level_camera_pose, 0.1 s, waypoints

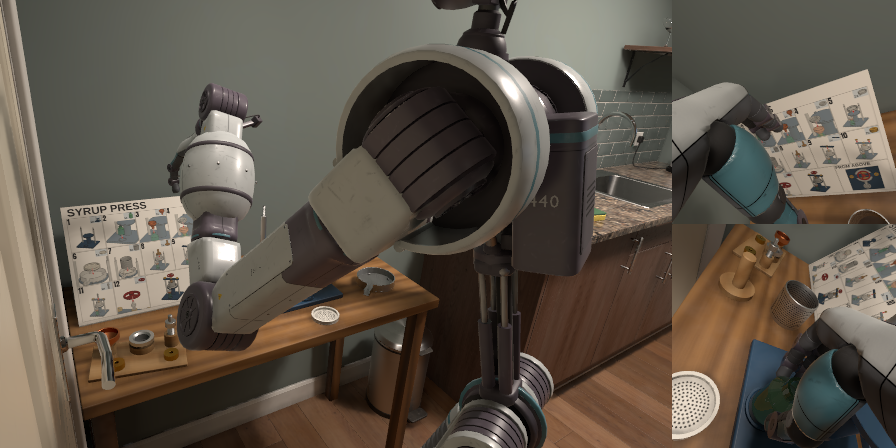R -34 627 1144, -1 100 0, -95 -1 -30, 40, tips 21 25 153, 29 86 154, 6 84 155. L -308 365 1064, 0 100 0, 81 0 -59, 119, tips 21 13 152, 30 -130 154, 6 -130 154. Base. Camera 705, 3 37 93, 100 -8 0
R492657536499600500405499470040t500500500i500500500m500500500 L423591516500600500581500441119t500500500i500500500m500500500 B500500500

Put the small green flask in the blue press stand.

R492659536500600500405500470025t501516497i500490497m500496499
